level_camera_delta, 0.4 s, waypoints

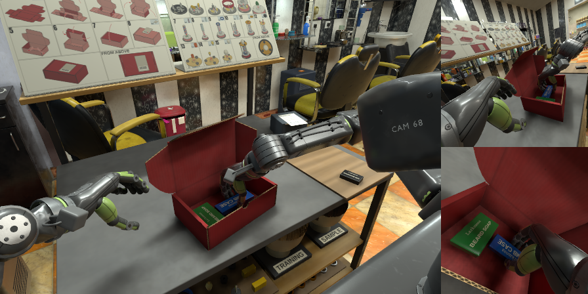R 22 482 557, 0 100 1, -63 -1 78, 33, tips 16 22 125, 21 70 126, 4 69 125, -13 65 120, -27 67 109. L -180 352 393, 47 79 38, -6 46 -89, 60, tips 15 -9 124, 21 -84 125, 4 -84 125, -13 -85 122, -27 -83 111. Base. Camera 1366, -2 49 87, 100 3 0

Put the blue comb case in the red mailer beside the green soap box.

R501499500498500499510t500494500i500506500m500506500r500506501l500506500 L500500501500500500501t500500500i500500500m500500500r500500500l499496499 B500500500
